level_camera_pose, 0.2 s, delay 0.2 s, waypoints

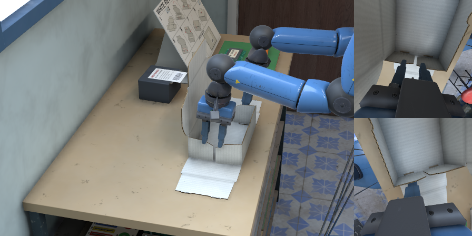R 192 921 1586, -20 97 -12, -92 -15 35, 0. L 81 897 1364, -8 100 3, 94 8 -32, 35. Base. Camera 976, -1 52 86, 100 2 0
R548730647480597488408485535000 L520724591492600503594508468035 B500500500

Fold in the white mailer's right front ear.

R545730631488598485406494534000 L520726591495600502594506468037
